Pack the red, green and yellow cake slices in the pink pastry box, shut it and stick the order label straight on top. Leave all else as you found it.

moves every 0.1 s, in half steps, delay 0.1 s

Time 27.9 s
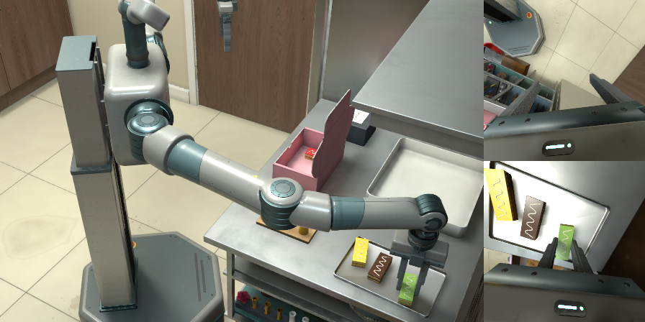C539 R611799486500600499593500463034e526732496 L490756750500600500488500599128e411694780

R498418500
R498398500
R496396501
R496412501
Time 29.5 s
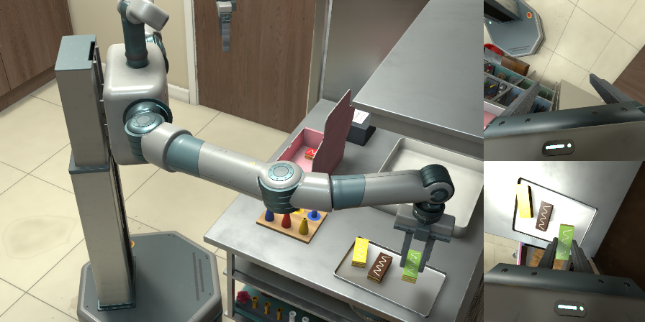C539 R606778488499600499593501463034e519721503 L486756752499600500488500599128e403694785

B457534500
B459532501
B466526500
B477517500
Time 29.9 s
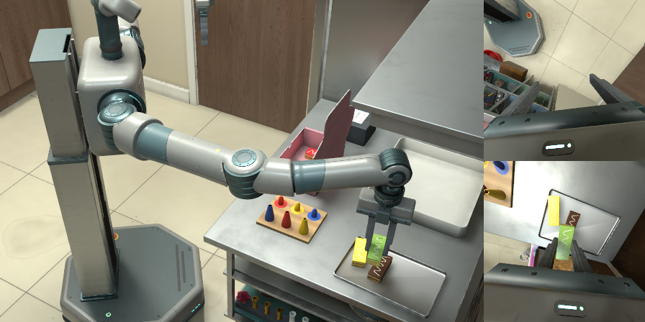C539 R585775502500600498593499463034e501721515 L465756765500600500488500599128e384694796

hold
hold
hold
hold
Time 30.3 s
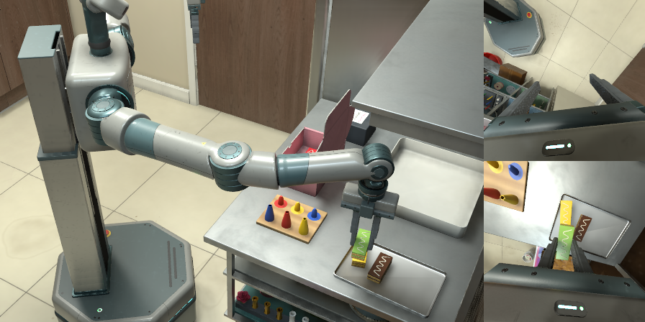C539 R582776503500600498593500463034e499721517 L461756767500600500488500599128e382694797

hold
hold
hold
hold
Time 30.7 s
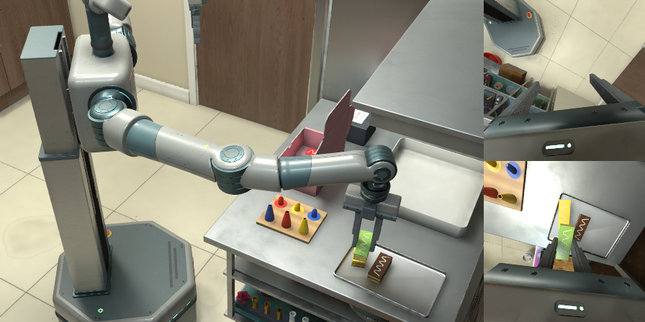C539 R582776503500600499593500463034e498721515 L461756767500600500488500599128e382694797

hold
hold
hold
hold
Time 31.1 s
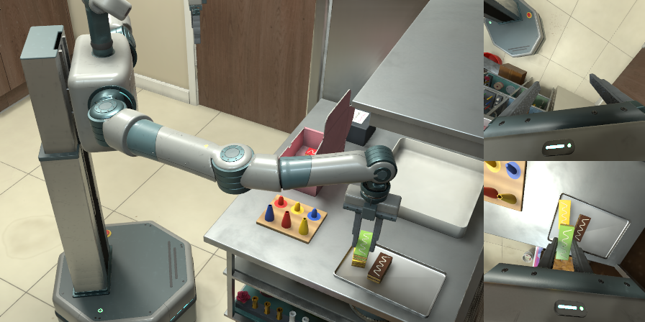C539 R582777503500600499593500463034e499721516 L462756767500600500488500599128e382694797

R493498505500496500500
R486498512500490500500
R474498527500482500500
R460498541500472500500
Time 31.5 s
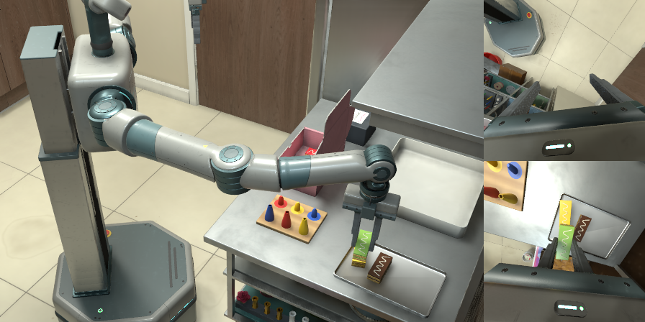C539 R581776504500600498594500466034e497721513 L462756767500600500488500599128e382694797

R444498559502460500500
R430498576502448500500
R413496594502434500500
R402496608502424500500
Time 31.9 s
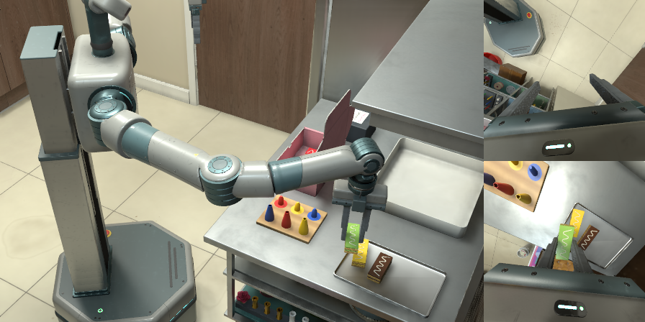C539 R575776512500600498599500483034e491723506 L461756767500600500488500599128e382694797

R390498619502416502500
R385498627502412502500
R383498628502410502500
R383498628504410502500
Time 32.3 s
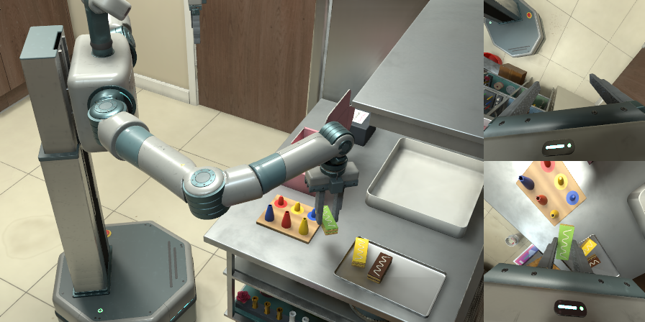C539 R559776530501600498597499525034e482725497 L461756767500600500488500599128e382694797

R383498626503412504500e491498493
R391498627503414504500e500496500
R416500635502424502500
R450502643502438502500
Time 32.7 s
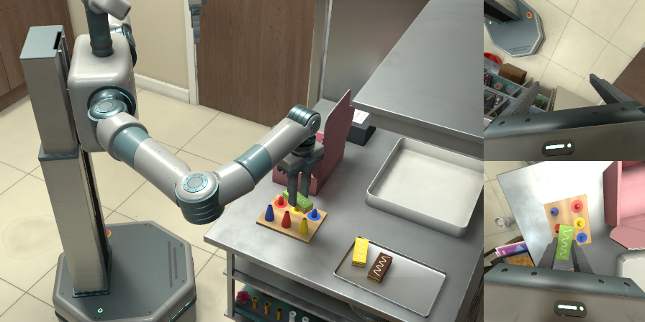C539 R542776549501600499574500567034e478725494 L461756767500600500488500599128e382694797

R495504649502458502500
R535506652502474502500
R561508651
R576508649e602494630
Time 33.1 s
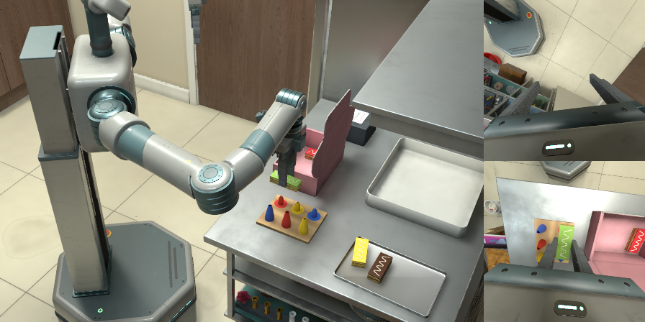C539 R538777572500600499553500585034e489725504 L461756767500600500488500599128e382694797

R580508647e594492635
R582506646
R577506637
R571506622
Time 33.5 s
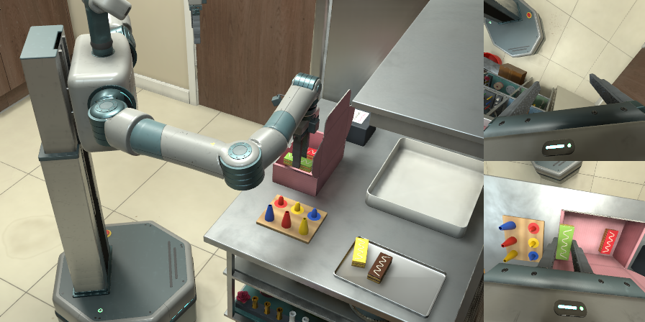C539 R552779598499600500551501586034e508723531 L462756767500600500488500599128e382694797

R555506594
R538504565
R522502535
hold
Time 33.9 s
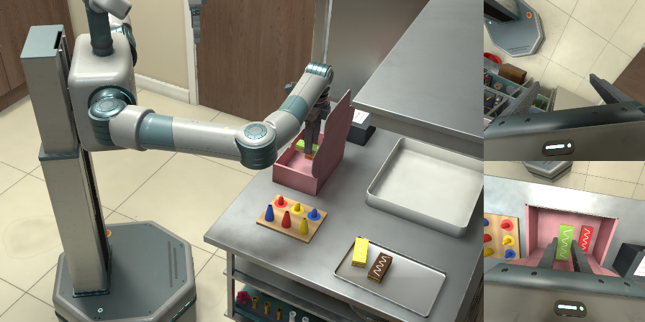C539 R560780613499600500551501586034e513723543 L462757767500600500488500599128e382694797

hold
hold
hold
hold
hold
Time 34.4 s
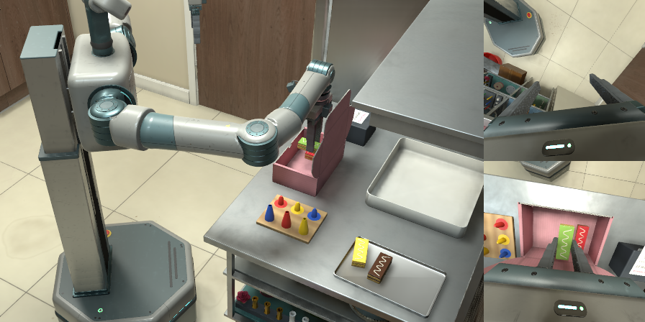C539 R562780615500600500551500586034e514723545 L461756767500600500488500599128e382694797

R499498496
hold
R499498496
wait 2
R499508496
R499524496
R497552494
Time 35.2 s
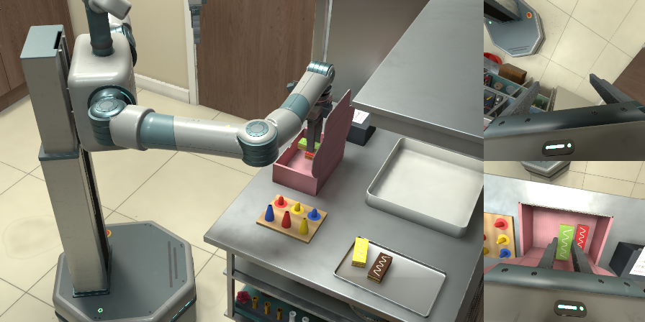C539 R562780614500600500551500586034e514724545 L461756767500600500488500599128e382694797

R497574492
R497582492
R497576492
R497560496
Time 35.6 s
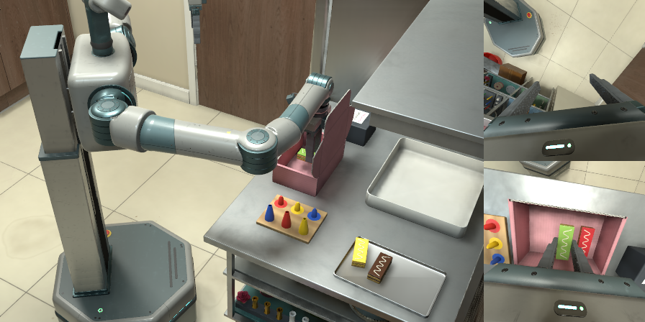C539 R562792613500600500551500586034e513729543 L462756767500600500488500599128e382694797

R498544498500500500500
R498526498
R498512498500500500512
hold
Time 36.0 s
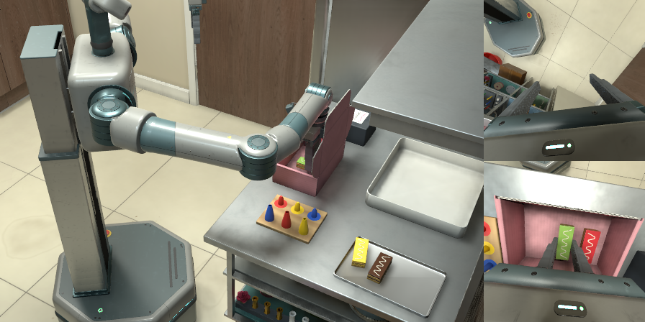C539 R562799613500600500551500586036e513734543 L461756767500600500488500599128e382694797

hold
hold
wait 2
R498486498
R498468498
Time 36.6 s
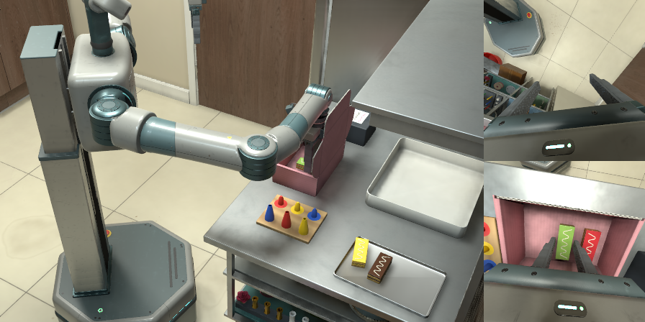C539 R562799613500600500551500586046e513734543 L461756767500600500488500599128e382694797

R498436498
R496408498
R490382485
R480374467
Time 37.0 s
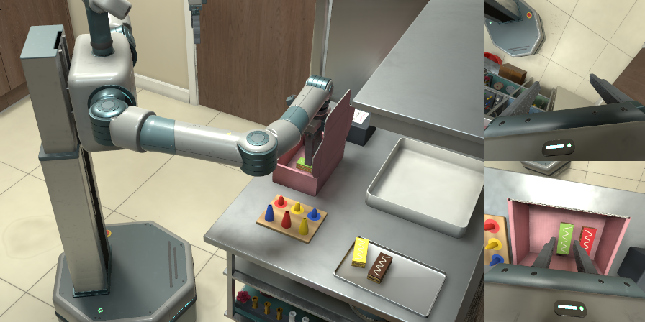C539 R562789613500600500551500586046e513730543 L462756767500600500488500599128e382694797

R456404430
R437444395
R422480369e437494373
R417496358e424502365
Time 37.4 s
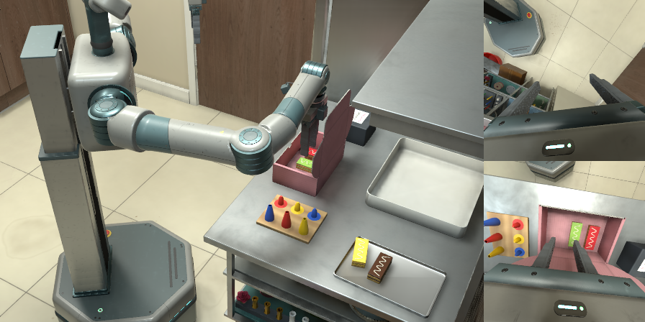C539 R555775602501600500551500586046e510722535 L461757767500600500488500599128e382694797

R413502358
R413504358500502502500
R418504354500504502500
R428504354500510502500
